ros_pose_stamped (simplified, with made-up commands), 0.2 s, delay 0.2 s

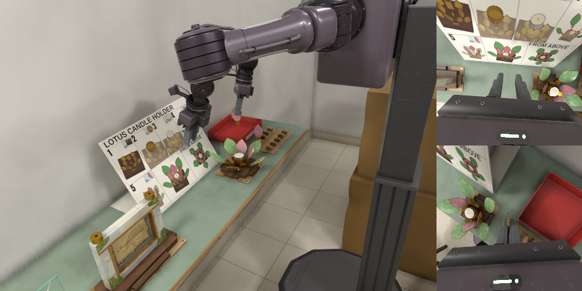R 505 -83 173, 12 28 -95, 61 -77 -15, 2. L 482 259 222, 35 0 -94, 0 -100 0, 24. Base. Camera -143 982 713, 51 -71 -48, -84 -54 -9
right_pose: {position: {x: 0.5051, y: -0.0832, z: 0.1725}, orientation: {x: -0.936, y: -0.316, z: -0.102, w: 0.114}}
right_gripper: {position: 0.0023}
left_pose: {position: {x: 0.4823, y: 0.2591, z: 0.2221}, orientation: {x: 0.984, y: 0.000, z: 0.176, w: 0.001}}
left_gripper: {position: 0.0243}
base: {forward: 0.0000, left: 0.0000, turn_left: 0.000}

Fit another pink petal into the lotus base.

right_pose: {position: {x: 0.4994, y: -0.0015, z: 0.1494}, orientation: {x: -0.827, y: -0.527, z: -0.048, w: 0.191}}
right_gripper: {position: 0.0003}
left_pose: {position: {x: 0.4818, y: 0.2592, z: 0.2225}, orientation: {x: 0.984, y: 0.000, z: 0.176, w: 0.001}}
